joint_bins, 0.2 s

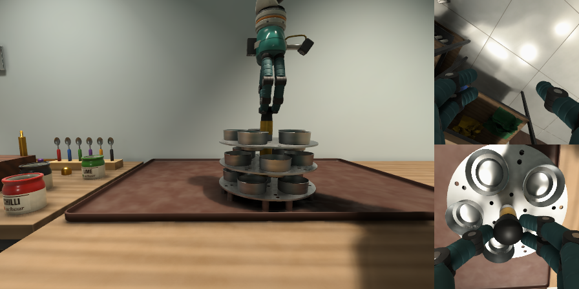R joints 52 135 -27 113 -51 78 61, 374 -441 191, 1 1 -100, -67 74 0, 29, tips 0 -23 146, 12 22 147, -12 23 147. L joints 143 98 -103 109 -69 92 113, 456 357 177, 0 0 -100, 24 97 0, 66, tips 0 42 145, 12 -41 147, -12 -40 147. Torso joints 374. Base. Head -46 7. Camera 158 -66 159, 69 -71 -12, -72 -70 0

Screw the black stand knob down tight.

128 128 128 128 128 128 128 73 128 125 128 128 132 128 128 132 128 128 128 128 128 128 128 128 135 128 128 128 128 128 128 128 128 128 128 128 128 128 128 128
